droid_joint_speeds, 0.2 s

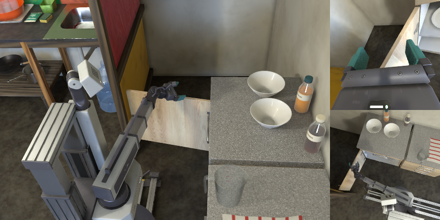R joints -79 118 108 -60 -47 88, 306 715 713, 75 55 -36, 46 -83 -31, 94. Torso joints 310. Camera 518 -828 2040, -15 71 -69, 99 12 -9

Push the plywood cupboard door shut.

[-0.10, 0.081, 0.081, 0.44, 0.22, 0.08, 0.00, 0.000]
